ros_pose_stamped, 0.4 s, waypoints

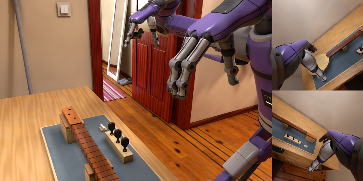R 399 -245 303, 0 0 -100, 100 0 0, 72, tips 15 -12 123, 15 105 124, 6 44 78, -10 41 74. L 478 214 324, 0 0 -100, -100 0 0, 96, tips 15 12 123, 21 -106 124, 4 -106 125, -13 -107 122. Base. Camera 719 516 452, -34 -87 -36, -93 36 1
right_pose: {position: {x: 0.3989, y: -0.2447, z: 0.3034}, orientation: {x: 0.707, y: 0.707, z: 0.000, w: 0.000}}
right_gripper: {position: 0.0718}
right_thumb: {thumb_x: 0.0151, thumb_y: -0.0122, thumb_z: 0.1230}
right_index: {index_x: 0.0154, index_y: 0.1048, index_z: 0.1240}
right_middle: {middle_x: 0.0060, middle_y: 0.0444, middle_z: 0.0776}
right_ring: {ring_x: -0.0104, ring_y: 0.0405, ring_z: 0.0739}
left_pose: {position: {x: 0.4777, y: 0.2136, z: 0.3243}, orientation: {x: 0.707, y: -0.707, z: 0.000, w: 0.000}}
left_gripper: {position: 0.0960}
left_thumb: {thumb_x: 0.0151, thumb_y: 0.0120, thumb_z: 0.1231}
left_index: {index_x: 0.0211, index_y: -0.1057, index_z: 0.1242}
left_middle: {middle_x: 0.0040, middle_y: -0.1062, middle_z: 0.1253}
left_ring: {ring_x: -0.0125, ring_y: -0.1069, ring_z: 0.1215}
base: {forward: 0.0000, left: 0.0000, turn_left: 0.000}

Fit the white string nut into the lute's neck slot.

right_pose: {position: {x: 0.4039, y: -0.2439, z: 0.2984}, orientation: {x: 0.725, y: 0.688, z: 0.000, w: 0.000}}
right_gripper: {position: 0.0615}
right_thumb: {thumb_x: 0.0151, thumb_y: -0.0053, thumb_z: 0.1240}
right_index: {index_x: 0.0152, index_y: 0.0932, index_z: 0.1248}
right_middle: {middle_x: 0.0063, middle_y: 0.0442, middle_z: 0.0752}
right_ring: {ring_x: -0.0098, ring_y: 0.0397, ring_z: 0.0671}
base: {forward: -0.0002, left: 0.0000, turn_left: 0.000}
